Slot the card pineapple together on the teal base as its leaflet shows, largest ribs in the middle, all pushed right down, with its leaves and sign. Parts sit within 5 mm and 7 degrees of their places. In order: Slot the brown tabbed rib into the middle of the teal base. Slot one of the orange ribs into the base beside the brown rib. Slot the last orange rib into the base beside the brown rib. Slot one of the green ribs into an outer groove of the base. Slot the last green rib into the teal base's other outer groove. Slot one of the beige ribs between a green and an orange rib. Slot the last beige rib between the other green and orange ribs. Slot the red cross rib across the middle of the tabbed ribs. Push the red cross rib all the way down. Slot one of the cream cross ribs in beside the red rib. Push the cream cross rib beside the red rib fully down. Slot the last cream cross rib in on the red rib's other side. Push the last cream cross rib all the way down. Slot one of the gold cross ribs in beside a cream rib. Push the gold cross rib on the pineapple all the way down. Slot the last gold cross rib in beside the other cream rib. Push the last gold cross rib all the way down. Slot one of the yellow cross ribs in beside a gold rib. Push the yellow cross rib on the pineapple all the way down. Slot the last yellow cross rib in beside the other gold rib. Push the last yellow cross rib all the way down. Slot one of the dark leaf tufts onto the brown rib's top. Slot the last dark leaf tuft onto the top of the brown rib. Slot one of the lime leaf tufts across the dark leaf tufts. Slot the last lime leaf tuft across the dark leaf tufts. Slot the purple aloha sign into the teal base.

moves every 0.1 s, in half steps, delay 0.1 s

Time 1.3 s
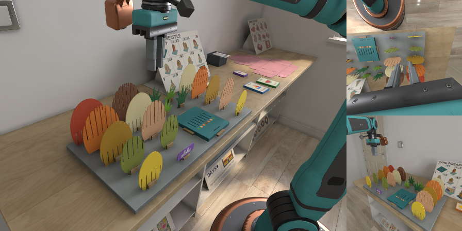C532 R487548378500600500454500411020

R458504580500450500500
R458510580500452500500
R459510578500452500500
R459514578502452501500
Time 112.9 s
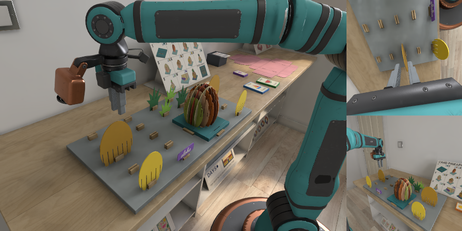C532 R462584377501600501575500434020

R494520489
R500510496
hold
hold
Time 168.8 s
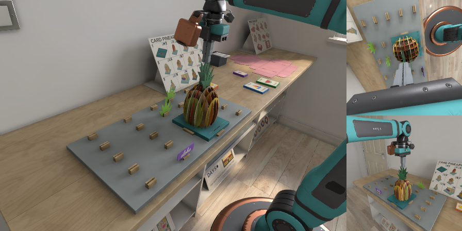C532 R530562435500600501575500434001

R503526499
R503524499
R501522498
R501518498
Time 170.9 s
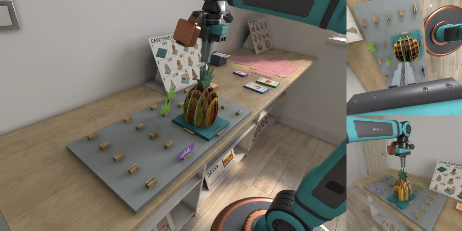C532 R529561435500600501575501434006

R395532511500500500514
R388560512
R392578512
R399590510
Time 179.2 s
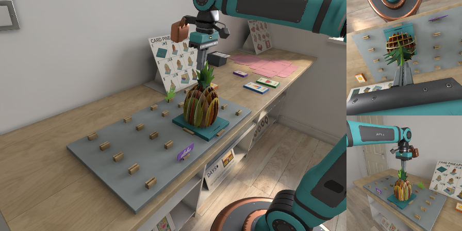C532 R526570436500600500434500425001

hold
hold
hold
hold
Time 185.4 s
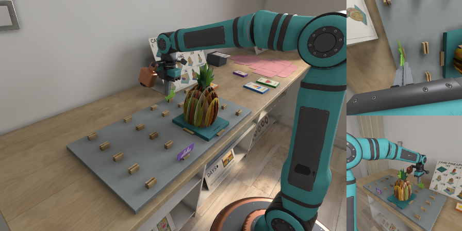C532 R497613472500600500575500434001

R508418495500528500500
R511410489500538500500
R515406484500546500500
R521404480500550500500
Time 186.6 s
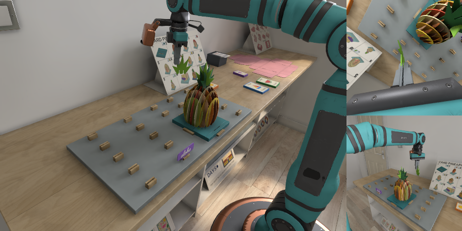C532 R506573463500600500518500402001

R542416458500552500500
R543418457500550500500
R546418454500550500500
R547422452500550500500
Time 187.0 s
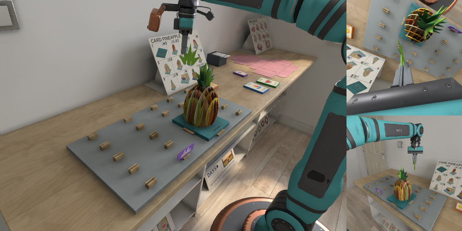C532 R512560457500600500490500400001

R550424449500550500500
R553428448500550500500
R556436445500550500500
R560450440500550500500
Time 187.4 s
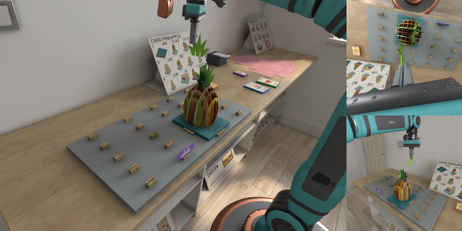C532 R519549449500600500464500407001

R554482444500548500500
R543524457500542500500
R525556473500532500500
R514570486
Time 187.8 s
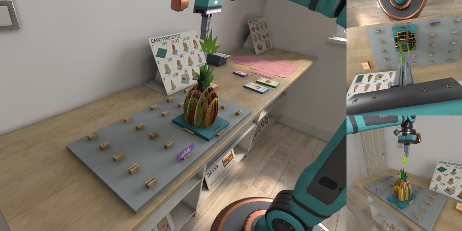C532 R527544441500600500440500420001

R507562494
R504544495
R501526498
R501512498
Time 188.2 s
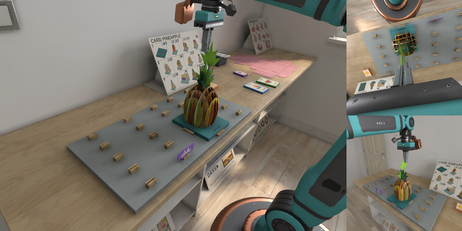C532 R529555439500600500434500425001

hold
hold
hold
R503504497
R503508497498500499500
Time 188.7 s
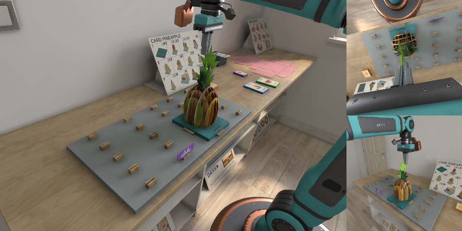C532 R529556439500600500434500425001

R503516497
R501520498
R501524498
R501526498
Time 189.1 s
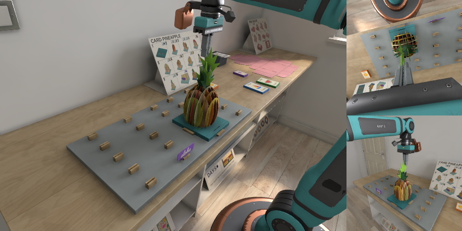C532 R529559439500600499434500425001

R503530499
R503534499
R503534499
R503534499
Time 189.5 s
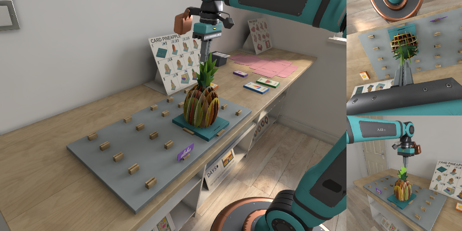C532 R529563439500600499434500425001

R501532496
R501528498
R501522498
R503516499
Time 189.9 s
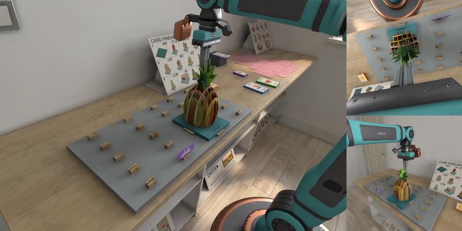C532 R529569439500600499434500425001

hold
R503504499
hold
R501500498
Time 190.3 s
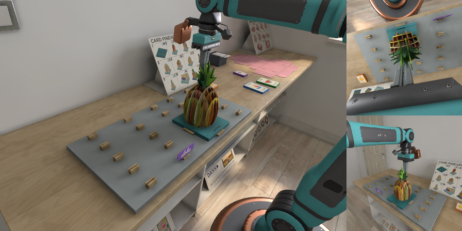C532 R529571439500600499434500425001

hold
hold
R501500498500500500510
R501500498500500500507
hold
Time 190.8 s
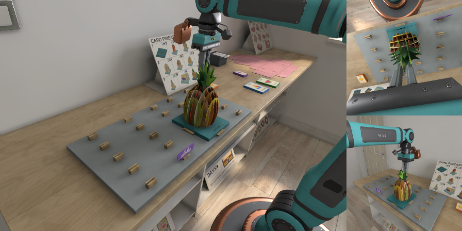C532 R529571439500600499434500425009

hold
R503490499
R503478499
R503454499
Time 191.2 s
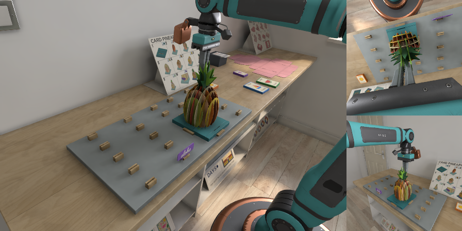C532 R529571439500600499434500425006

R501428498
R500414494504506500500
R496416488511514500500
R490434470517522500500
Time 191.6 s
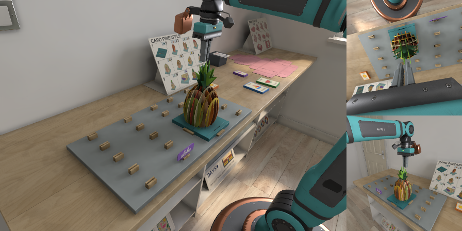C532 R529561439500600500433500426006

R484458449523530501500
R478482429527536502514
R474504419529538503500
R473520416531540503500
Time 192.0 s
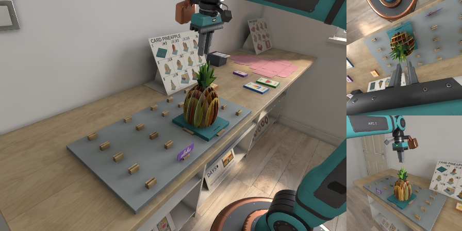C532 R526554431501599513422509438020

R474530417531540503500
R474538417531540503500
R477542420529538503500
R477546420528538505500
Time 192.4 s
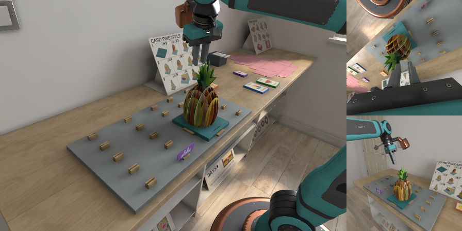C532 R521559418505596529410517459020

R479548423529538503500
R479552423531540503500
R480554426531540503500
R479556427529540503500
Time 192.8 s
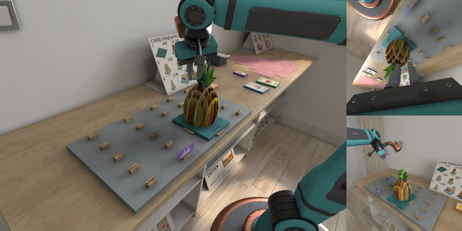C532 R517567406511590543404521482020

R481558428529540503500
R483560429529540503500
R484562431529540503500
R484564431529540503500
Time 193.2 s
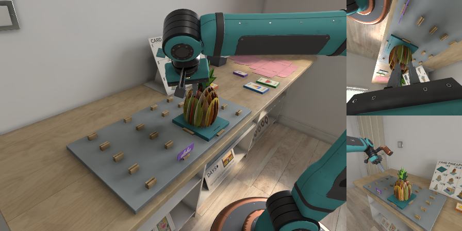C532 R514577395520582553402520507020

R485566434529540503500
R486570437529540503500
R489572440529540503500
R489576444530540501500
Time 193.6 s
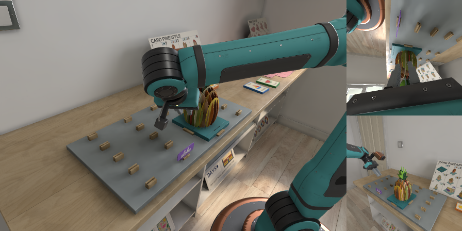C532 R511587385532573561406515531020

R491578447530540501500
R492580454528540500500
R496580462527538502500
R500572472523534502500
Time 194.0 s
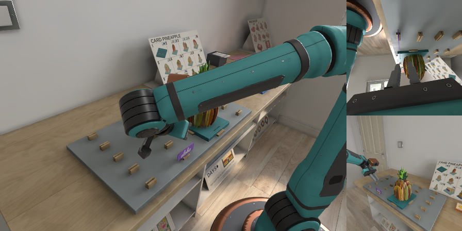C532 R509600377545563564415508552020

R503560482521528502500
R504546489514520501500
R502532494508512501500
R503518497
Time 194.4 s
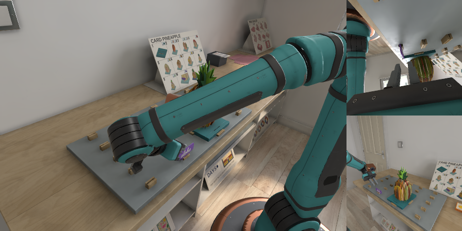C532 R509610374553556563424500564020

R503508499
R503502499500502500500
hold
hold
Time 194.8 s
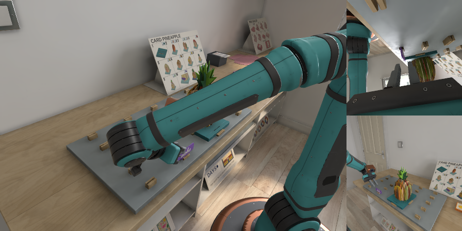C532 R509611374555556562425500566020

hold
R502514501
R502528501
R504538500
R504538500
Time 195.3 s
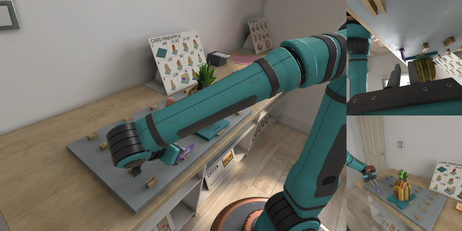C532 R509613374555556562425500566020

R504530500
R503520499
hold
hold
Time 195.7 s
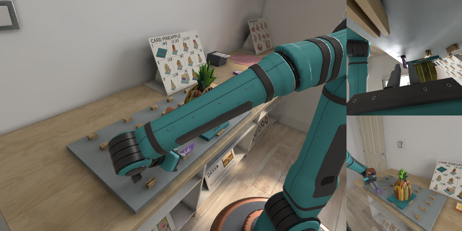C532 R509619374555556562425500566020

hold
R502498501500500500480
hold
hold
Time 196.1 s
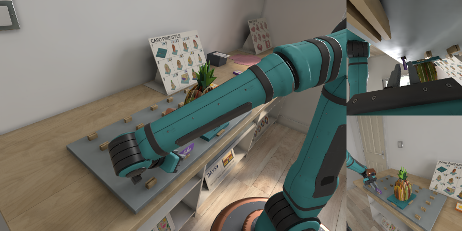C532 R509619374555556562425500566014

R503498499
R503486499
R503462499
R509440505
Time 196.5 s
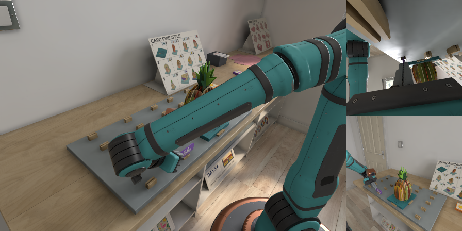C532 R509619374555556562425500566001

R519428518
R535428537
R552436559
R568450578
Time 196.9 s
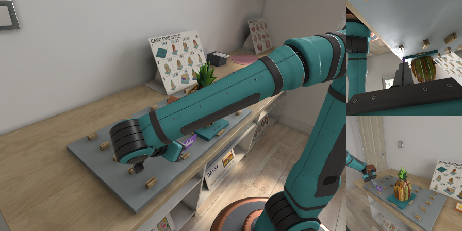C532 R511610377555556562425500566001

R578464591
R583476595
R585488595
R583500595
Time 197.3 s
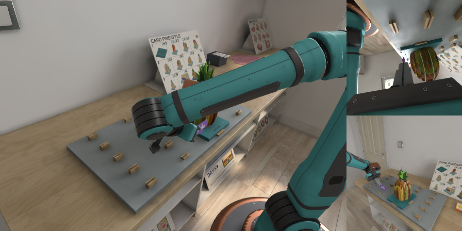C532 R522603390555556562425500566001

R583512597
R578524591
R570534579
R554540560
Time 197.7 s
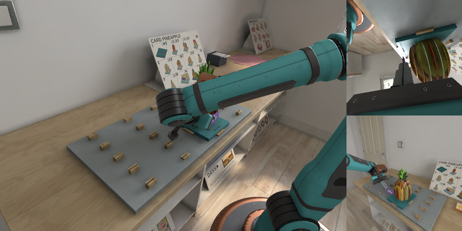C532 R535604405555556562425500566001

R536544540
R521538523
R511530511
R505518504
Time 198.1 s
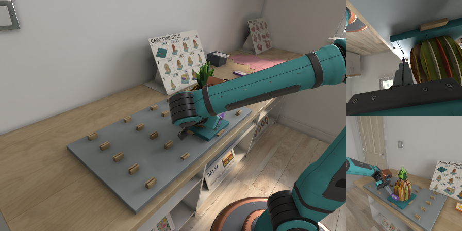C532 R542611413555556562425500566001

hold
hold
hold
hold
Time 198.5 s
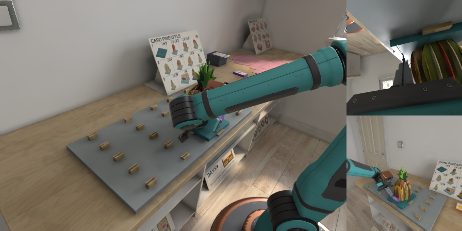C532 R542614413555556562425500566001

hold
R503502499
R503506499
R503508499
R501508498
R501508498
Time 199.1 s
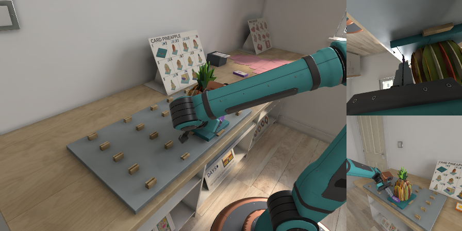C532 R543614413555556562425500566001

R501510498
R503512499
R503512499
R503510499
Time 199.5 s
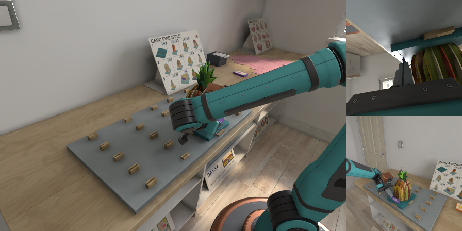C532 R542616413555556562425500566001

R503508499
R503506499
hold
hold
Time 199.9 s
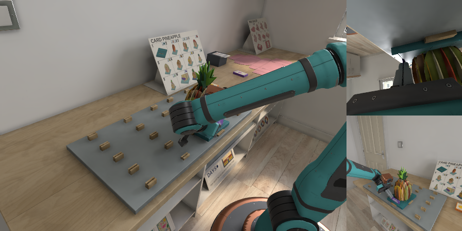C532 R543618413555556562425500566001

R503500499500500500510
R503500499500500500509
hold
hold
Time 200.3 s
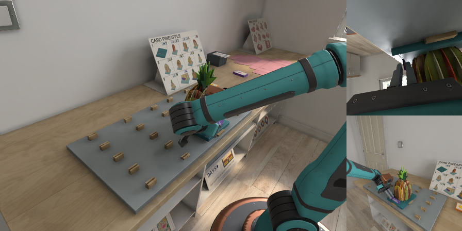C532 R543618413555556562425500566011

R501496498
R497488492
R489476485
R477454472
R465432458500500500510
R456412447
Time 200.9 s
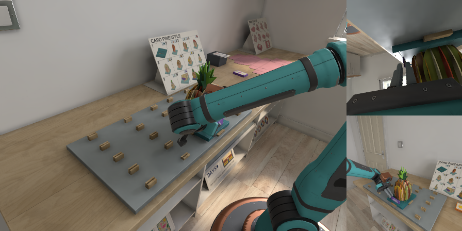C532 R540614411555556563425500566013

R449402437500500500530
R448396435
R448396435500500500529
R454406441
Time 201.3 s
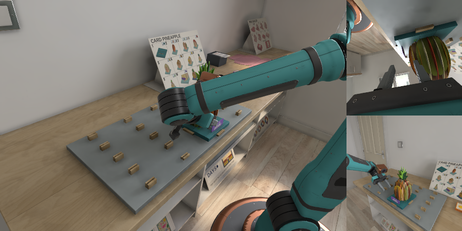C532 R533601403555556563425500566050

R459418450
R471438463
R480456473
hold
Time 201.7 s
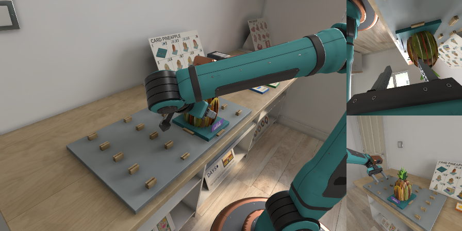C532 R526588394554556563425500566069

R497486492
hold
hold
hold
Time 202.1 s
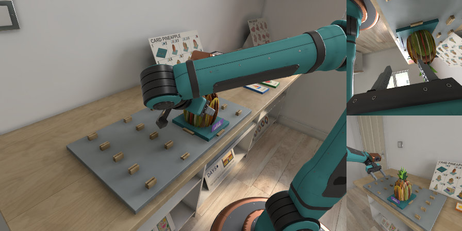C532 R525585393555556563425500566069

hold
hold
hold
hold
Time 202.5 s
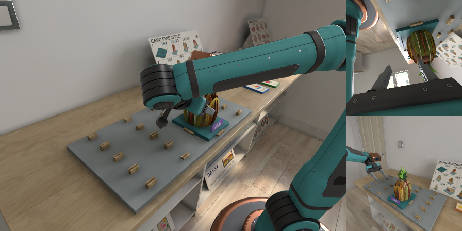C532 R524585393555556563425500566069

hold
hold
hold
hold
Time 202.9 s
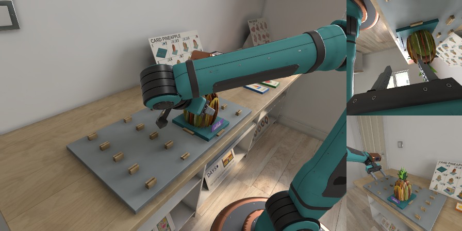C532 R524585393555556563425500566069

done
